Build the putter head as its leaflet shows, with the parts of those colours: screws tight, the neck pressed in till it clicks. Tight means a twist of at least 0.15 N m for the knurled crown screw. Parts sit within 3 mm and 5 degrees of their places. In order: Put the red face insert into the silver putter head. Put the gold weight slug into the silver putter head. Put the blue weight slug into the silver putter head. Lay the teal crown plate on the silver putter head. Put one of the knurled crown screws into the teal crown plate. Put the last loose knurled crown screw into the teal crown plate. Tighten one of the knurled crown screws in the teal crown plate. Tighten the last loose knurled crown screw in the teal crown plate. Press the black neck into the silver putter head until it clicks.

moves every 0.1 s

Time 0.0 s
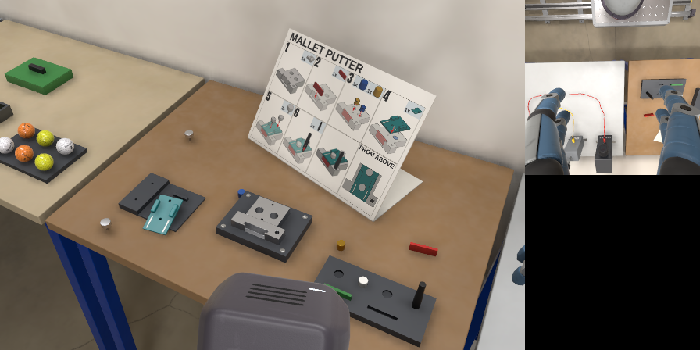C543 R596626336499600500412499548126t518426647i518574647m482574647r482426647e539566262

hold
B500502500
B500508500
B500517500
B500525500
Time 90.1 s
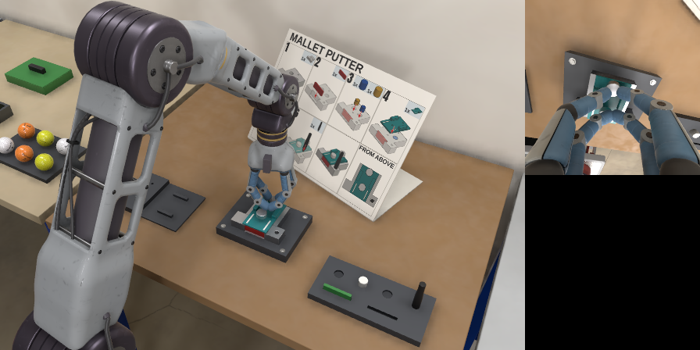C543 R504694443496599488595500469006t518492646i518514646m482505645r482495645e464578386

R495502503500554501500
R496502503500544500500
R497502501500528500500
R499502500
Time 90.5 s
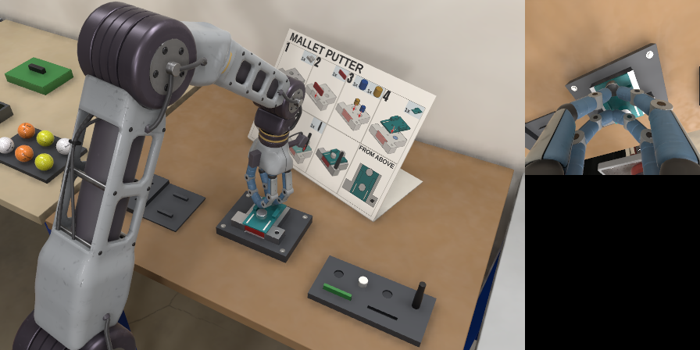C543 R502694444490599493562501421006t517491647i518514646m482505645r482495645e464578386

hold
hold
R500502501499513500500
R499502502499523500500
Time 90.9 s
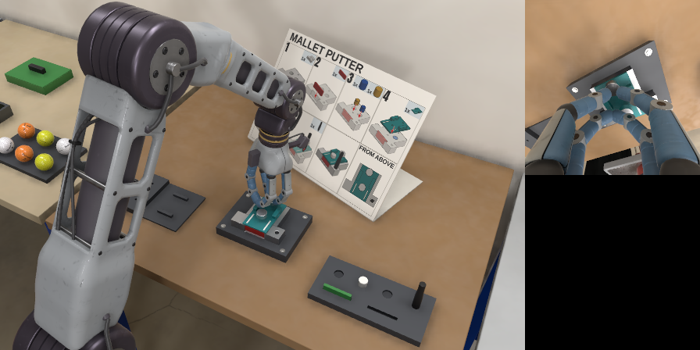C543 R502694445489599494553501415006t516491647i518513646m482505645r482495645e465578386

R500502501500518501500
hold
hold
R501501500t502522487i500470483
R501499500t502515492i500478489m500482490r500518490
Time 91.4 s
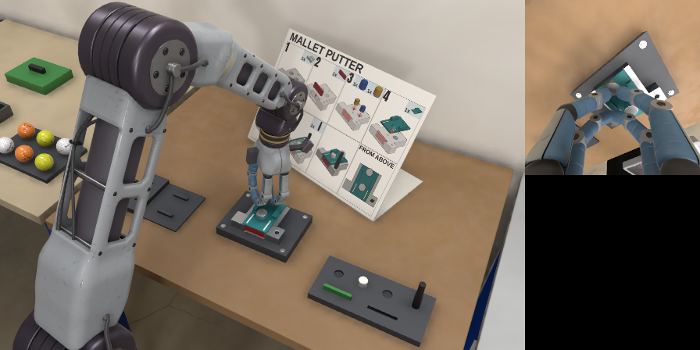C543 R501694445487599495540501409006t516491647i518513646m482505645r482495645e465578385

Rt502500497i500494496m500501498r500499498
Rt502489500i500506501m500515502r500486502
R501499500t502487500i500509501m500516502r500485502
R500499500500501499500i500511501
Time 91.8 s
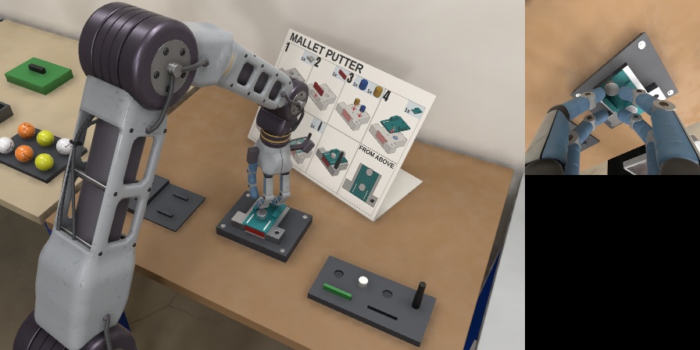C543 R502694445487599495540501408022t518481646i518518646m482517646r482483646e465578385

Rt501496501i500506501
Ri500501500
hold
hold
R500495496500486500500t500503500i500498500m500498500r500502500
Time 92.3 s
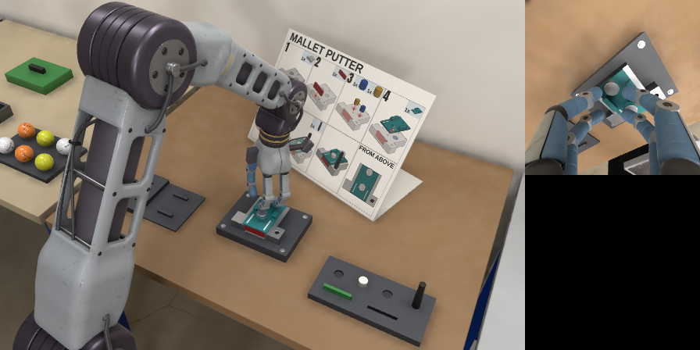C543 R501694445488599495539501408027t519479647i518521647m482521647r482480647e465578385

R500490492500470500500t500504499i500496499m500496499r500504499
R501491490500455500500t500509497i500488496m500488496r500512496
R503497491499446500500t500501500i500499500m500499500r500501500
R504499492499441500500t500498501r500498501
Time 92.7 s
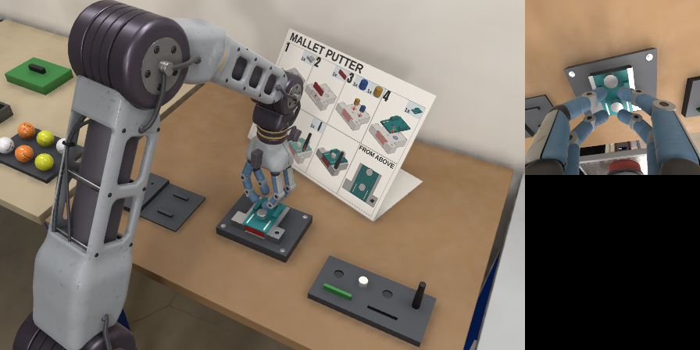C543 R502691441492599489583500445012t519485645i518514645m482514645r482487645e463577384

R504500493500439500500
R505500494500439500500i500502501
R505501495500440500500
R504499497500440499500
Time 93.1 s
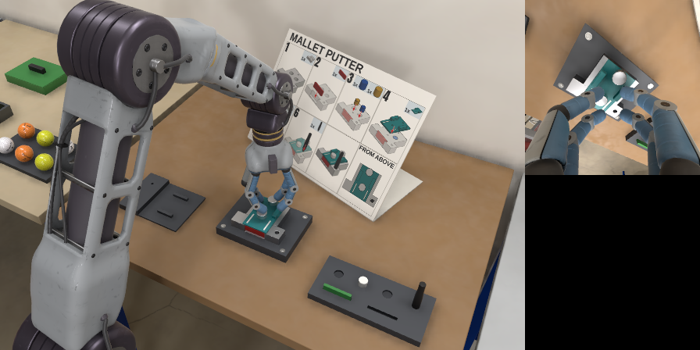C543 R505691439503599488596500528021t519482647i518519647m482518646r482482646e460575382

R503499499500439499500
R503500501499439499500
R502500502499440500500
R499500502500441500500
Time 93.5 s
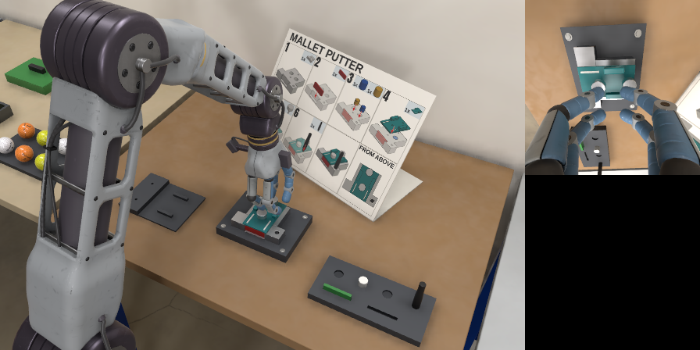C543 R506691439513599495540499592021t519481647i518519647m482518647r482482646e457573378

R498500502500442500500
R497500502500443500500
R496500503500444500500
R494500502500445499500
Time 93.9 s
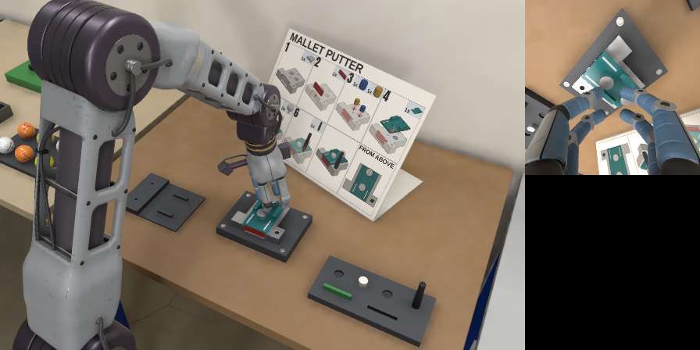C543 R505691440512599506460499592021t519481647i518518647m482518647r482482646e456571374

R493500501500446499500
R493500499500447500500
R492500499499448500500
R492500498500447500500
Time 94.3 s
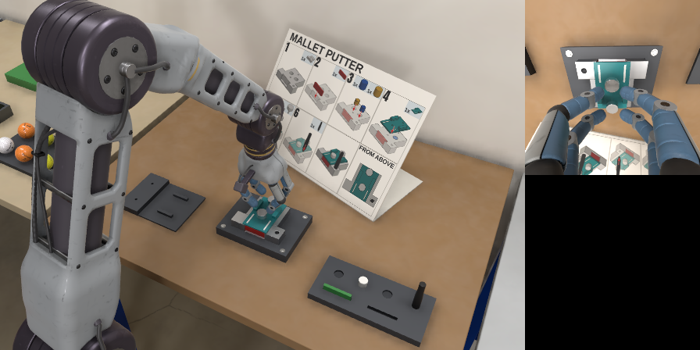C543 R501691440505599513408500539021t519481647i518518647m482518647r482482646e456571372

R492500498500446500500
R493500498500446500500
R493504499500452499500
R495509499500461500500
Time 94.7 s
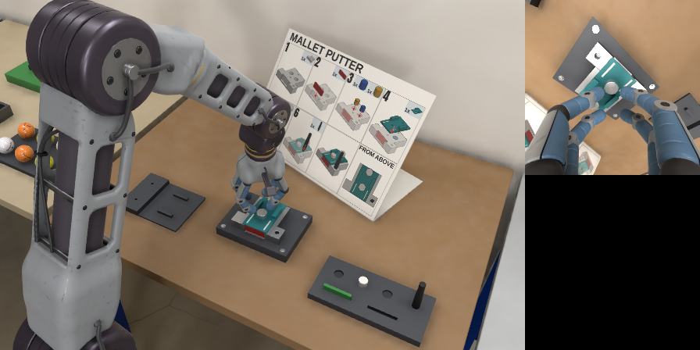C543 R498692440495599514406500466021t519481647i518518647m482518647r482482646e457571372

R497508499500476500500
hold
hold
hold
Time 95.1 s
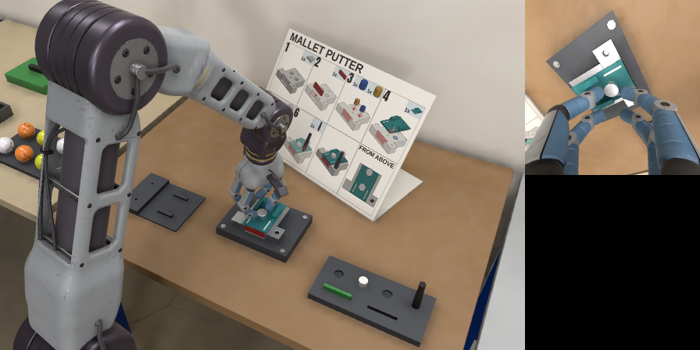C543 R497694440492599513415500447021t519481647i518518647m482518647r482482646e458572374

R501502500500501500500t500504500i500497500m500497500r500503500
R501503500500502500500t500506500i500495500m500495500r500505500
R501503500500503500500i500495500
R501501500500506500500t500502499i500498499m500499499r500501499
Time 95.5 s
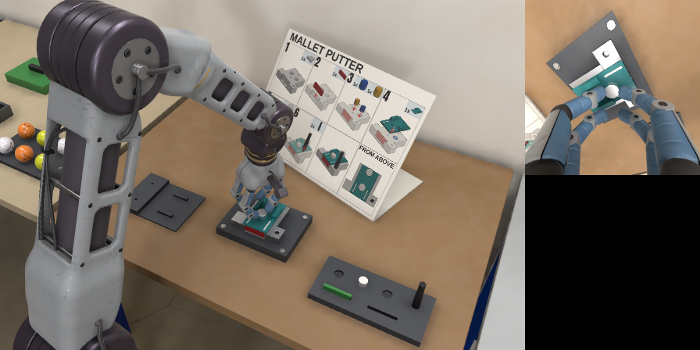C543 R498694440493599513414501449016t519484647i518516647m482515647r482486647e458572374

R502501501499517500500t500506497i500492497m500494497r500506497
R503501501500530500500i500491496m500494497r500506497
R505501502500542500500t500507498i500491497m500494498r500506498
R506501501500549501500
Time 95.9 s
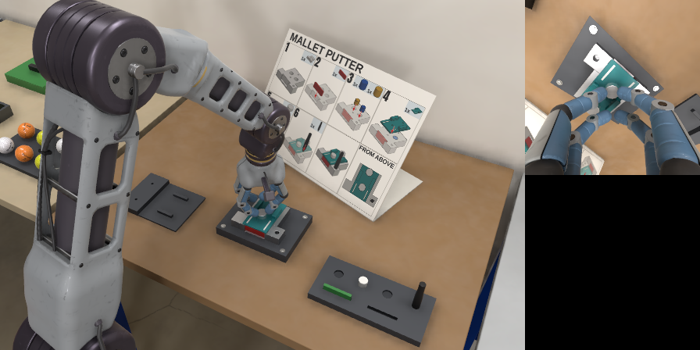C543 R499694440498599514401500485011t519487646i518514645m482509644r482491644e457572374

R507501500501552501500m500498500r500502500
R506502499501552500500t500505498i500491497m500497499r500503499
R506502498500552500500t500505498i500490497m500496499r500504499
R505502497500552500500t500505498i500489496m500495498r500505498
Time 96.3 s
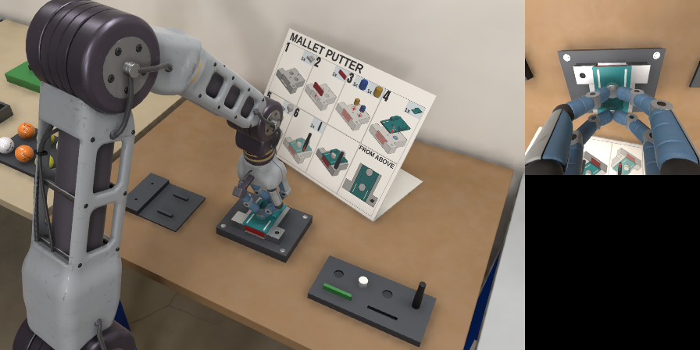C543 R502694439507599512417499556007t518490645i518513646m482507644r482493644e456571373

R505502496501551500500t500506497i500488495m500494497r500506497
R504502495501552500500t500507497i500486495m500493497r500507497
R503502494500553500500t500508497i500485494m500492497r500508497
R502502493500555500500
